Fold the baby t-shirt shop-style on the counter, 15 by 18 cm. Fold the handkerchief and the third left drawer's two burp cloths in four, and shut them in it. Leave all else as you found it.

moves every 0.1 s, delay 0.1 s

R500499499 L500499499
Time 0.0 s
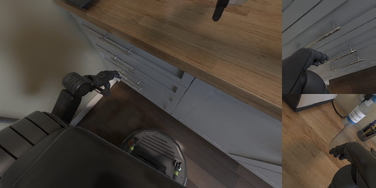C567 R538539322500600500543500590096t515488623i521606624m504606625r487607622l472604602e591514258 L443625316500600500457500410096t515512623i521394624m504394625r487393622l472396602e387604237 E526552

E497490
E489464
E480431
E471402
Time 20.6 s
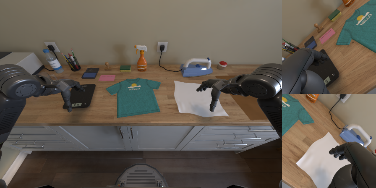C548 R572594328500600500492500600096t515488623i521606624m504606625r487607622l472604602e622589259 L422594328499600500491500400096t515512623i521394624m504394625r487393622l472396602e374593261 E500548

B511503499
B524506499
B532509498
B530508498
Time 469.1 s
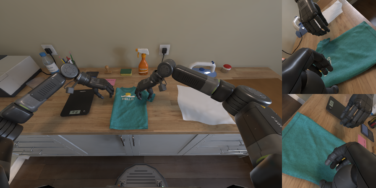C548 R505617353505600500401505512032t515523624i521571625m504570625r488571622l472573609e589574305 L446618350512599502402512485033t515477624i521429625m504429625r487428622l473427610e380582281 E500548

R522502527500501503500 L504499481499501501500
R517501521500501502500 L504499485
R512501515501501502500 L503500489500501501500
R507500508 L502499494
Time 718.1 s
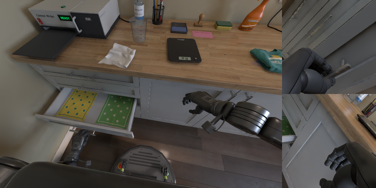C557 R552615307493598516460482590029t515525625i521569625m504569625r488569622l472571609e629575231 L399695293500578562496562422001t516458623i520444626m504440625r488436622l472446609e377600233 E508550

L496498493
L496498493
L496498493
L496498493
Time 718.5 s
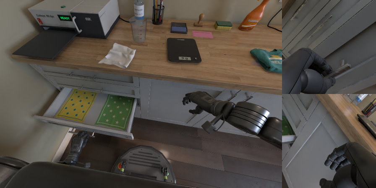C557 R552615307493598516460482590029t515525625i521569625m504569625r488569622l472571609e629575231 L398695291500578562496562422001t516458623i520444626m504440625r488436622l472446609e377600232 E508550

L496498493
L496498493
L497498493
L497499493
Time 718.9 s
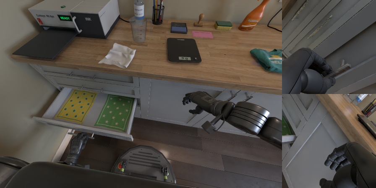C557 R552615307493598516460482590029t515525625i521569625m504569625r488569622l472571609e629575231 L398695288500578562496562422001t516458623i520444626m504440625r488436622l472446609e377600231 E508550

L497499493
L496498493
L496498493
L497498493
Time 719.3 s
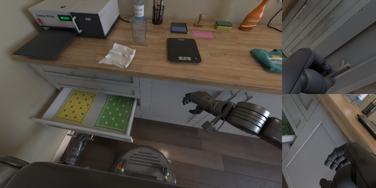C557 R552615307493598516460482590029t515525625i521569625m504569625r488569622l472571609e629575231 L398695286500578562496562422001t516458623i520444626m504440625r488436622l472446609e377599231 E508550

L497499493
L497499493
L497498493
L497498492
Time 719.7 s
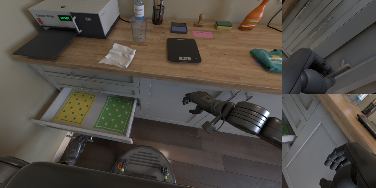C557 R552615307493598516460482590029t515525625i521569625m504569625r488569622l472571609e629575231 L397695283500578562496562422001t516458623i520444626m504440625r488436622l472446609e377599230 E508550

L497498493
L497499493
L497499493
L497499492
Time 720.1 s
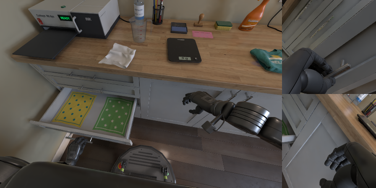C557 R552615307493598516460482590029t515525625i521569625m504569625r488569622l472571609e629575231 L397695281500578562496562422001t516458623i520444626m504440625r488436622l472446609e377599229 E508550

L497498492
L497498493
L497499493
L497499493
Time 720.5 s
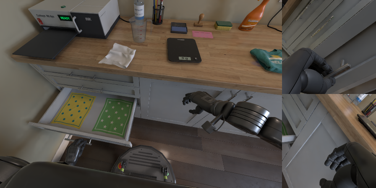C557 R552615307493598516460482590029t515525625i521569625m504569625r488569622l472571609e629575231 L396695279500578562496562422001t516458623i520444626m504440625r488436622l472446609e377599228 E508550

L497498493
L497498493
L497498493
L497499493
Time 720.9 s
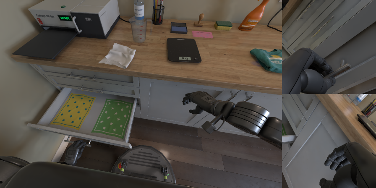C557 R552615307493598516460482590029t515525625i521569625m504569625r488569622l472571609e629575231 L396695276500578562496562422001t516458623i520444626m504440625r488436622l472446609e377599227 E508550

L497499493
hold
hold
hold
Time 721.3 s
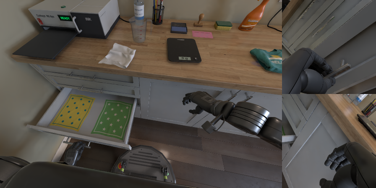C557 R552615307493598516460482590029t515525625i521569625m504569625r488569622l472571609e629575231 L395695274500578562496562422001t516458623i520444626m504440625r488436622l472446609e377599226 E508550

hold
L498498498
L498498496
L497498493
L497498492
L497498492
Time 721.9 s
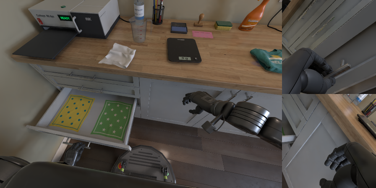C557 R552615307493598516460482590029t515525625i521569625m504569625r488569622l472571609e629575231 L395695273500578562496562422001t516458623i520444626m504440625r488436622l472446609e377599226 E508550

L498498493
L498498493
L498498493
L498498493
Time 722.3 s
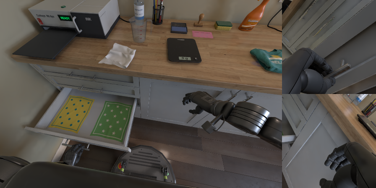C557 R552615307493598516460482590029t515525625i521569625m504569625r488569622l472571609e630575231 L395695270500578562496562422001t516458623i520444626m504440625r488436622l472446609e378599225 E508550

L498498493
L498498492
L498498492
L498498492
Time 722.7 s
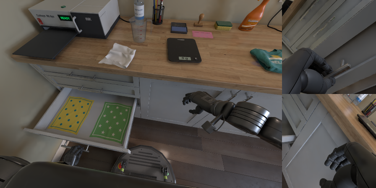C557 R552615307493598516460482590029t515525625i521569625m504569625r488569622l472571609e630575231 L394695268500578562496562422001t515458623i520444626m504440625r488436622l472446609e378599224 E508550

L498498493
L498498492
L498498492
L498498492
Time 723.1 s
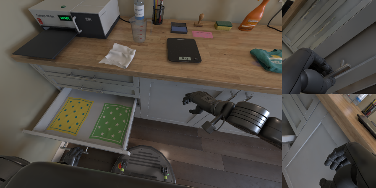C557 R552615307493598516460482590029t515525625i521569625m504569625r488569622l472571609e630575231 L394695265500578562496562422001t516458623i520444626m504440625r488436622l472446609e378599223 E508550

L498498493
L498498493
L498498493
L498498493
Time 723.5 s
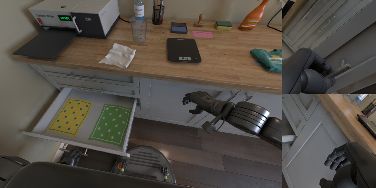C557 R552615307493598516460482590029t515525625i521569625m504569625r488569622l472571609e630575231 L393695263500578562496562422001t516458623i520444626m504440625r488436622l472446609e378599222 E508550

L498498493
L498498493
L498498493
hold
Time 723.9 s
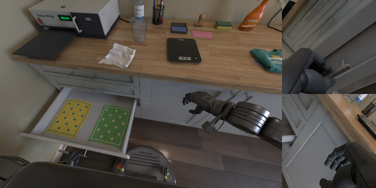C557 R552615307493598516460482590029t515525625i521569625m504569625r488569622l472571609e630575231 L393695261500578562496562422001t516458623i520444626m504440625r488436622l472446609e379599221 E508550

hold
hold
L500499501500500500500
hold
hold
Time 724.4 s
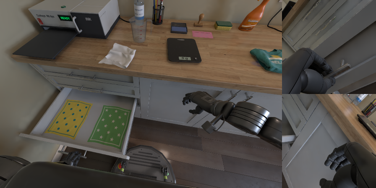C557 R552615307493598516460482590029t515525625i521569625m504569625r488569622l472571609e629575231 L393696260499578562496562422001t515458623i520444626m504440625r488436622l472446609e379599221 E508550

L500499500
hold
Lt503477489i500514494m500506497r500503499l500499500
Lt500498500i500501500m500501500r500501500l501500500
Lt500501500i500499500m500499500r500499500l500499500
Lt500501500i499499500m500499500r500498500l499498500
Lt500501499i499499499m500498499r500498500l500497500
Lt500502499i499498499m500498499r500497500l500497500
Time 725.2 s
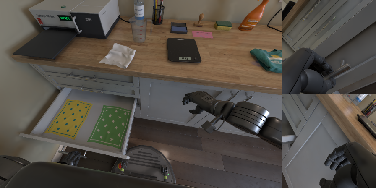C557 R552615307493598516460482590029t515525625i521569625m504569625r488569622l472571609e629575231 L393695260500578562496562422006t515461624i521441626m504438626r487434622l472445609e379599221 E508550

Lt500510500i500492499m500492500r500493500l499491500
Lt500516500i500485499m500487500r500488500l500487501
Lt500515501i501487500l500487501
Li501493500m500496500r500496500l500490500
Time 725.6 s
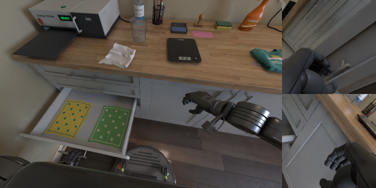C557 R552615307493598516460482590029t515525625i521569625m504569625r488569622l472571609e629575231 L393695260500578562496562422033t515474624i520428625m504426625r487423622l471432610e379599221 E508550

Li501499500m500502500r500501500l501494500
Li500501500r500503500
Lr500504500
Lr500504500
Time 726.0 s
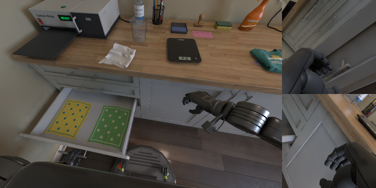C557 R552615307493598516460482590029t515525625i521569625m504569625r488569622l472571609e629575231 L393695260500578562496562422036t515478624i521427625m504427625r487425622l472426610e379599221 E508550

hold
hold
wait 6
L500494496497500499500
L499487492494500498500
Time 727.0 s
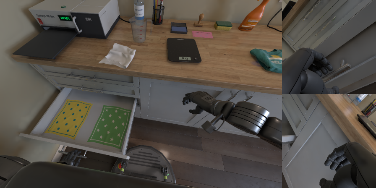C557 R552615307493598516460482590029t515525625i521569625m504569625r488569622l472571609e629575231 L393695260501579561497561421036t515478624i521428625m504428625r487427622l472425610e378598221 E508550

L499478489490500498500
L501470490488500498500
L502461493486500499500
L503456498486499500500
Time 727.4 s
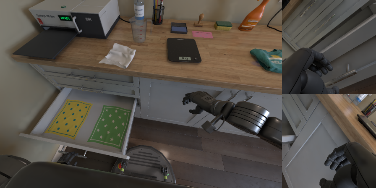C557 R552615307493598516460482590029t515525625i521569625m504569625r488569622l472571609e630575231 L393684255502588548498548412036t515478624i521428625m504428625r487427622l472425610e368583226 E508550

L505455507486498500500
L508456515487497499500
L511460524488496499500
L513465531489496500500
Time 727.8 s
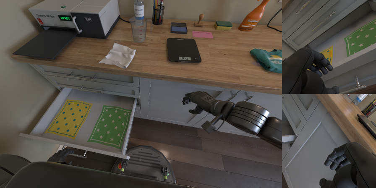C557 R552615307493598516460482590029t515525625i521569625m504569625r488569622l472571609e630575231 L395667259501595531502531405036t515478624i521428625m504428625r487427622l472425610e361563240 E508550

L516469536490496500500
L518473538491497499500
L520478538492498499500
L523481539493499499500
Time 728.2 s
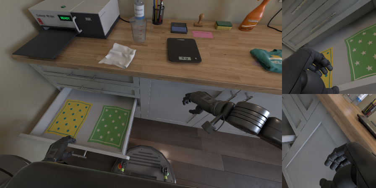C557 R552615307493598516460482590029t515525625i521569625m504569625r488569622l472571609e629575231 L402657273500598518507518402036t515478624i521428625m504428625r487427622l472425610e361550253 E508550

L525484538494500500500
L527486538495500500500
L528488537495500500500
L529488537495500499500
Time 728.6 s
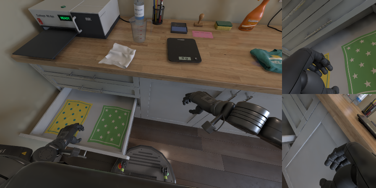C557 R552615307493598516460482590029t515525625i521569625m504569625r488569622l472571609e629575231 L413651288500599510507510401036t515478624i521428625m504428625r487427622l472425610e361548255 E508550

L530489536495500499500
L531490536495500499500
L531491535495500500500
L531491533494501500500
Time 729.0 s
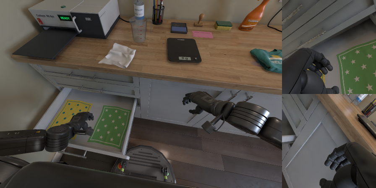C557 R552615307493598516460482590029t515525625i521569625m504569625r488569622l472571609e629575231 L425647302501600503507503400036t515478624i521428625m504428625r487427622l472425610e361562250 E508550

L532491531496507500500
L532491529498513500500
L530492528500517500500
L531492527500518500500
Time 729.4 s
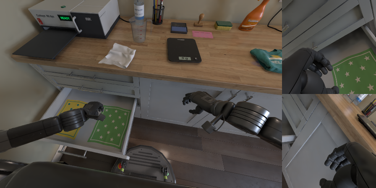C557 R552615307493598516460482590029t515525625i521569625m504569625r488569622l472571609e629575230 L438644314501600499492499400036t515478624i521428625m504428625r487427622l472425610e367580252 E508550

L530492525501518500500
L529493522501517500500
L526494517501517499500
L524496512500517499500
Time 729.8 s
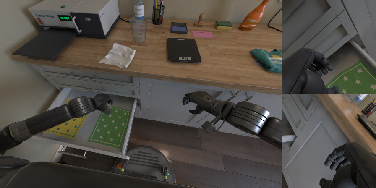C557 R552615307493598516460482590029t515525625i521569625m504569625r488569622l472571609e629575230 L449641323501600499468500405036t515478624i521428625m504428625r487427622l472425610e373589260 E508550

L521497507500517500500
L519497504500517500500
L518497503501517500500
L518498502501517499500
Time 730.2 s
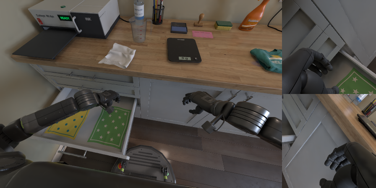C557 R552615307493598516460482590029t515525625i521569625m504569625r488569622l472571609e629575230 L457640325501600499447500415036t515478624i521428625m504428625r487427622l472425610e376590265 E508550

L518498501500517499500
L517498501500517500500
L516498501500517500500
L515498501500517499500
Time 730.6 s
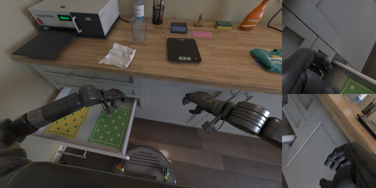C557 R552615307493598516460482590029t515525625i521569625m504569625r488569622l472571609e629575230 L464640325501600499428500430036t515478624i521428625m504428625r487427622l472425610e378591270 E508550

L514498500500517499500
L514498500500517500500
L513499499500517500500
L512499499501517500500
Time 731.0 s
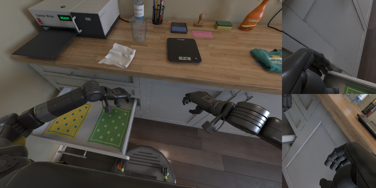C557 R552615307493598516460482590029t515525625i521569625m504569625r488569622l472571609e629575230 L470639325501600499414500450036t515478624i521428625m504428625r487427622l472425610e381591275 E508550

L510499499500515500500
L509499499500514499500
L506499499500511499500
L504499499500508500500
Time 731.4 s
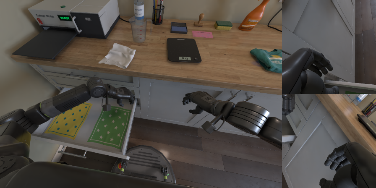C557 R552615307493598516460482590029t515525625i521569625m504569625r488569622l472571609e629575230 L474639325501600499405501467036t515478624i521428625m504428625r487427622l472425610e384591279 E508550

L502499500500504500500
hold
hold
hold
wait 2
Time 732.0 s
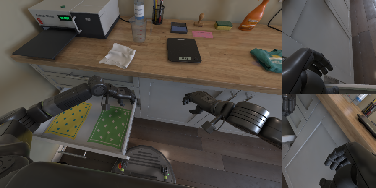C557 R552615307493598516460482590029t515525625i521569625m504569625r488569622l472571609e629575230 L474639325501600499404501471036t515478624i521428625m504428625r487427622l472425610e384592280 E508550

L499499499
hold
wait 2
B499504502
B495514506
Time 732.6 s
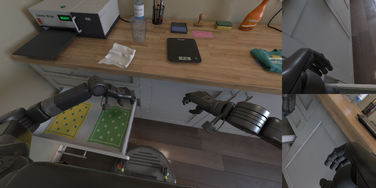C557 R552615307493598516460482590029t515525625i521569625m504569625r488569622l472571609e629575230 L474639325501600499404501471036t515478624i521428625m504428625r487427622l472425610e384591279 E508550

B490528513
B485541519
B481549523
B480552524
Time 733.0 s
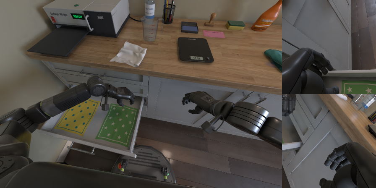C557 R551615306493598516460482590029t515525625i521569625m504569625r488569622l472571609e629575231 L473639325501600499404501471036t515478624i521428625m504428625r487427622l472425610e383591279 E508550

B481551523
B484545520
B488533516
B493519510
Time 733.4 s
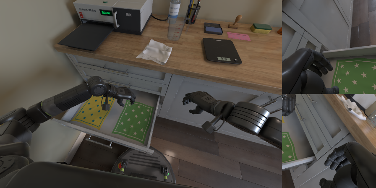C557 R553615307494598516460483590029t515525625i521569625m504569625r488569622l472571609e631575230 L475639325502600499404502471036t515478624i521428625m504428625r487427622l472425610e386591280 E508550

hold
hold
hold
hold
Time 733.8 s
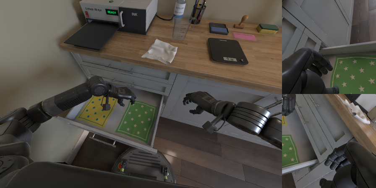C557 R553615307493598516460482590029t515525625i521569625m504569625r488569622l472571609e629574230 L474639325501600499404501471036t515478624i521428625m504428625r487427622l472425610e384592280 E508550

hold
hold
hold
hold
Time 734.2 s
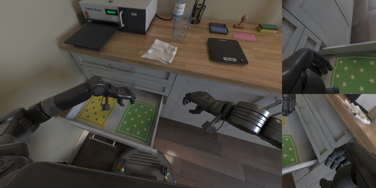C557 R552615307493598516460482590029t515525625i521569625m504569625r488569622l472571609e629575230 L474639325501600499404501471036t515478624i521428625m504428625r487427622l472425610e384591279 E508550

hold
R500503500e500506500 L500503500e500505500
R500511500e499515500 L500511499e501514500
R499520500499500500500e499525501 L500520499499500500500e500524500
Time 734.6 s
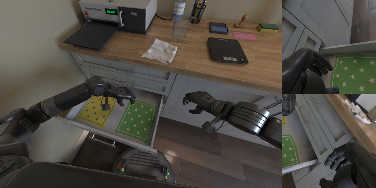C557 R552615306493598516460482590029t515525625i521569625m504569625r488569622l472571609e629576229 L474639324501600499404501471036t515478624i521428625m504428625r487427622l472425610e384592278 E508550

R500526500e499530501 L500526500e500529501
R500533500498500500500e500532502 L500529500e500531501
R500537501497500501500e500530504 L500527499e499529502
R500538501496500501500e500529505 L499524499e498528503
